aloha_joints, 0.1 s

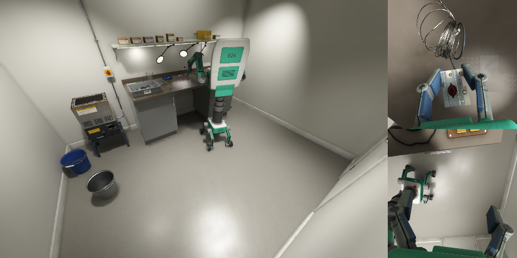R joints 155 -12 -42 87 25 -82 -41, 462 -447 1164, 0 0 -100, 0 -100 0, 116. L joints 136 -5 -8 75 -4 -58 77, 618 344 982, 5 22 -97, 98 -22 0, 34. Torso joints 234. Base. Camera -1685 812 1665, 77 -19 -61, -24 -97 0
[2.380, -0.090, -0.147, 1.315, -0.064, -1.013, 1.343, 0.30, 2.706, -0.202, -0.741, 1.517, 0.439, -1.429, -0.716, 1.00, 0.234, 0.000, 0.000, 0.000]

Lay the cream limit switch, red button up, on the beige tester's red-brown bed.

[2.495, -0.118, -0.089, 1.416, -0.082, -1.005, 1.271, 0.00, 2.707, -0.202, -0.741, 1.517, 0.439, -1.429, -0.716, 1.00, 0.234, 0.000, 0.000, 0.000]
